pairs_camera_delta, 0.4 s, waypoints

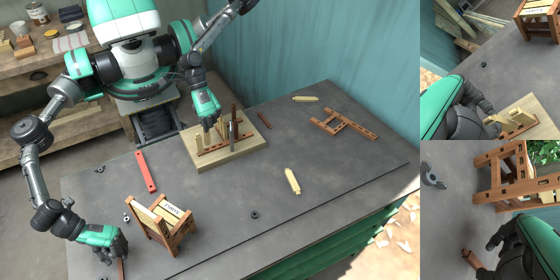R -262 330 801, 23 92 33, 95 -28 13, 16, tips 15 25 125, 16 68 126, 6 43 74, -10 41 66, -21 39 59. L -16 -40 954, 8 65 76, -40 -67 62, 1, tips 15 -33 124, 16 -54 125, 7 -45 63, -10 -42 56, -22 -42 51. Base. Camera 843, -9 -67 -74

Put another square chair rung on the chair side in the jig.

R: position x=+0 y=+5 z=+0 rotation rx=-1.9 ry=-0.2 rz=-0.3 grip=-1 thumb thumb_x=+0 thumb_y=+0 thumb_z=+0 index index_x=+0 index_y=+0 index_z=+0 middle middle_x=+0 middle_y=+0 middle_z=+0 ring ring_x=+0 ring_y=+0 ring_z=+0 little little_x=+0 little_y=+0 little_z=+0 | L: position x=+0 y=+5 z=+7 rotation rx=+0.1 ry=+0.0 rz=-0.1 grip=-1 thumb thumb_x=+1 thumb_y=-12 thumb_z=-4 index index_x=+2 index_y=+13 index_z=-5 middle middle_x=+0 middle_y=+0 middle_z=+0 ring ring_x=+0 ring_y=+0 ring_z=+0 little little_x=+0 little_y=+0 little_z=+0 | base forward=+0 left=+0 turn_left=+0.0
